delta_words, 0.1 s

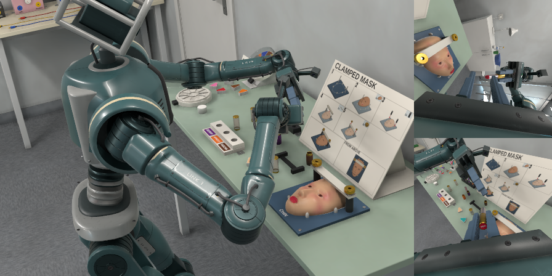R 140 744 1445, 27 55 79, 96 -9 -26, 15. L 177 765 1549, 7 32 -94, -33 -89 -33, 34. Base. Camera 1024, -5 47 88, 99 11 0

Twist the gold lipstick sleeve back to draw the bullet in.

R right 11 up 32 away 10 tipaway 8 ccw 10 tipright 11 close 15 L right 2 up 47 away 22 tipnear 8 ccw 2 tipleft 18 B500500500
